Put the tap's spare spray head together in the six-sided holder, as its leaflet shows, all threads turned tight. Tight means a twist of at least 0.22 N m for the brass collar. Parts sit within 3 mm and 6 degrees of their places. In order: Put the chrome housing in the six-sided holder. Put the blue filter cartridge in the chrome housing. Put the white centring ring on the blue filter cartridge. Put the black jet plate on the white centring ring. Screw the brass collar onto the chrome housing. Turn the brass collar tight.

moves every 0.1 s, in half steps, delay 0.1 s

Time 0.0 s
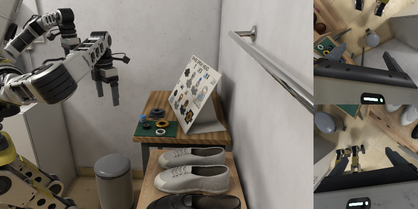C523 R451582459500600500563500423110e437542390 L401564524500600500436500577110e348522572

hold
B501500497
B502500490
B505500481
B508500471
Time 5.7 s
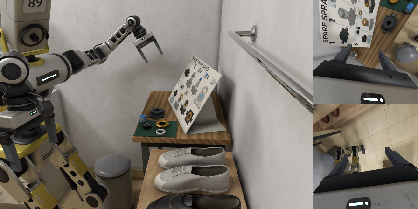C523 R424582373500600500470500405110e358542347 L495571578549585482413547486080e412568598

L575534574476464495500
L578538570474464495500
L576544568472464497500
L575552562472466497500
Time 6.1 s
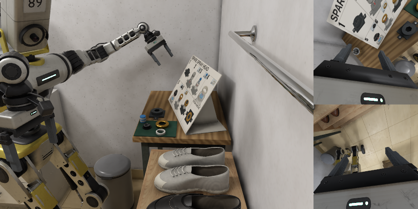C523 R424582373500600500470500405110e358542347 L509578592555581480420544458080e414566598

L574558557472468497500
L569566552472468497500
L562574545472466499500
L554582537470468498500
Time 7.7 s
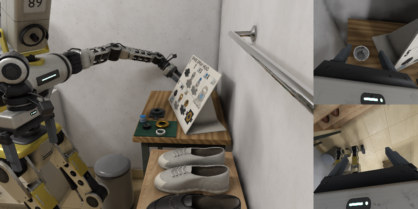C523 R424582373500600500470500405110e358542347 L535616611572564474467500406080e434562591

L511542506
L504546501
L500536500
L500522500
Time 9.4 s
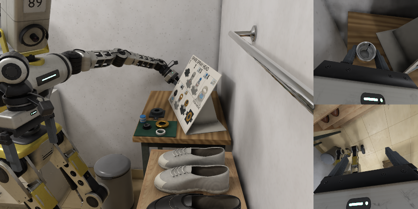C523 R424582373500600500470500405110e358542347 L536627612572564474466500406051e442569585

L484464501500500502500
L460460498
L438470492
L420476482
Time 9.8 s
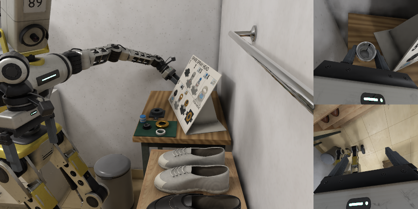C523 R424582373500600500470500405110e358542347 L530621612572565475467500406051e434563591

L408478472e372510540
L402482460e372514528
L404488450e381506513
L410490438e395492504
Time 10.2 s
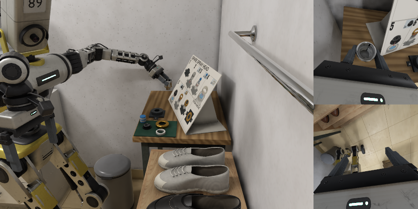C523 R424582373500600500470500405110e358542347 L511616606572564475467500406051e407564599

L422492421
L436496410
L450498401
L467502400
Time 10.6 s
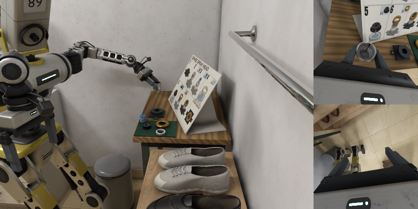C523 R424582373500600500470500405110e358542347 L495615589572564475467500406051e387560599

L482502407e513446496
L491504413e529448498
L495506422e529472500
L499504431e518508503
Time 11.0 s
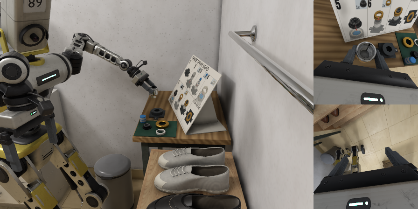C523 R424582373500600500470500405110e358542347 L491615569572565474466500406051e388548598

L502504447e509526506
L505508464e509526506
L504508480
hold
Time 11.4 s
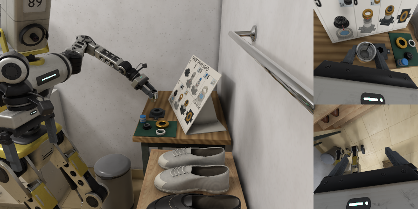C523 R424582373500600500470500405110e358542347 L492617559572564474466500406051e392551599

L498500498
hold
hold
hold
L503500484
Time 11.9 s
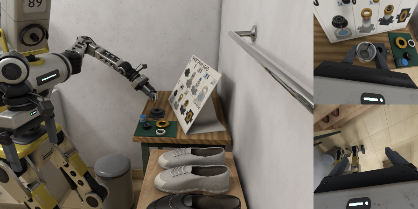C523 R424582373500600500470500405110e358542347 L492617558572565474466500406051e392552599

L509500467
L512502447
L515502436
L515500436
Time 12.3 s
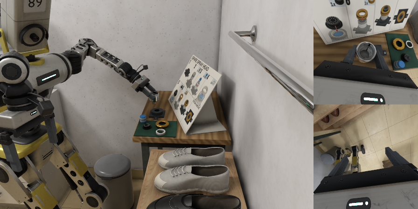C523 R424582373500600500470500405110e358542347 L493617551572565474466500406051e395557600

L512500447
L509500465
L504502478
L500510490
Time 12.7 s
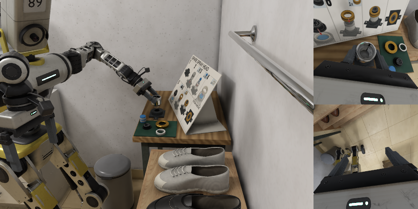C523 R424582373500600500470500405110e358542347 L496617540572565474466500406051e405560600

L499518496
L500520500
L500518500
L500512500500508500500
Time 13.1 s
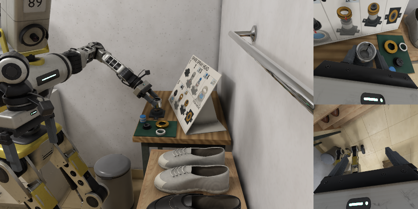C523 R424582373500600500470500405110e358542347 L496621539572564474466500406051e407561599

L496510497500516502500
L496512497502526502500
L496512497502532502500
L496512497499526504500
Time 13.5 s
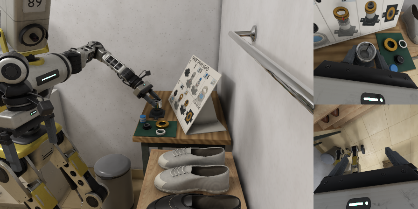C523 R424582373500600500470500405110e358542347 L496621539570564467456501410051e406559600

L496512499499514504500
L496512499501508504500
L496512499502508502500
L498512498502508502500
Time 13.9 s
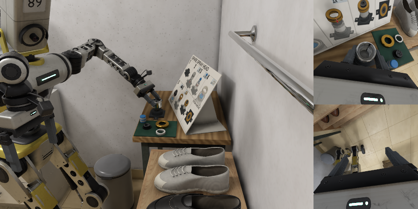C523 R424582373500600500470500405110e358542347 L496621539564564458445500417051e407556599

L498512500501508504500
L496512499501508504500
L496512499499508504500e509492498
L496512499499508504500e513488496
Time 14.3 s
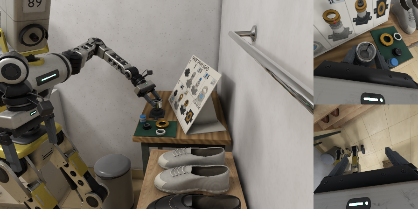C523 R424582373500600500470500405110e358542347 L496621538562564454440501420051e408555599

L498512498502508502500e511492498
L498512500502512502500e513498496
L498512500502520502500
L498512500502526502500
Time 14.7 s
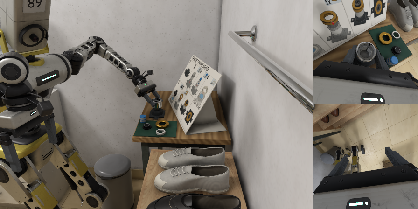C523 R424582373500600500470500405110e358542347 L496621538559564450435500424051e409553599

L496512499502530502500
L496512499502534502500
L496512499502538502500
L496510499502538502500
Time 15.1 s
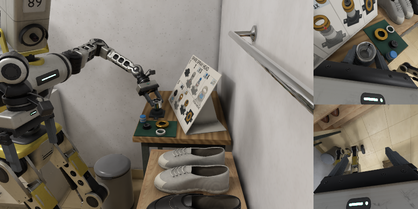C523 R424582373500600500470500405110e358542347 L496621538546564439420500440051e410557599

L496502497500538500500
L496498499498538498500
L496498497498540498500
L496498497500540500500
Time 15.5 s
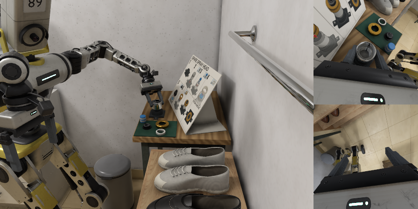C523 R424582373500600500470500405110e358542347 L495623538528564429407500463051e416560598

L496498497500532500500
L498500498500522500500
L499500496500516500500
L498500498500514500500
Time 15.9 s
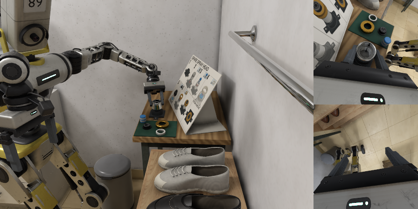C523 R424582373500600500470500405110e358542347 L495623538511564424401500485050e423561596

L498500498500514500500
L498500500500514500500
L498500500500512500500
L498500500500508500500
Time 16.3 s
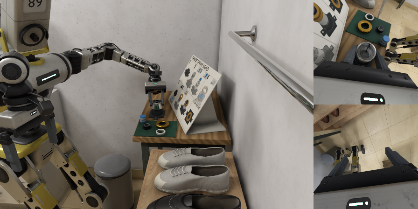C523 R424582373500600500470500405110e358542347 L495623537505564424400500493051e426562595

hold
hold
L500500500
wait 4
L498504500
L498510498500502498500
L498514498
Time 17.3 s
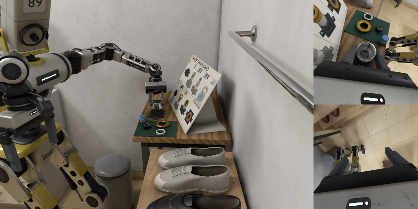C523 R424582373500600500470500405110e358542347 L494623538504564423400500495051e427562594

L498518500
hold
hold
hold
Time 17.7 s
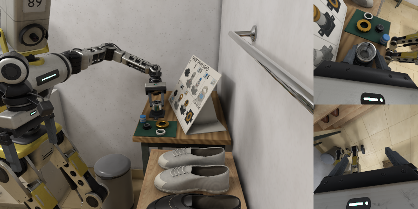C523 R424582373500600500470500405110e358542347 L494624538504564423400501495051e427562594

L500500500500504500500
hold
hold
hold
L500500500500498500512
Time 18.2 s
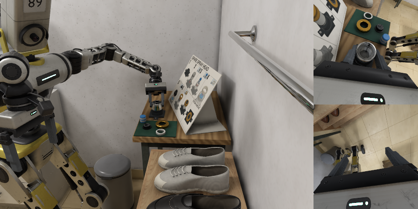C523 R424582373500600500470500405110e358542347 L494624538504564423400501496051e427563594

hold
hold
hold
hold
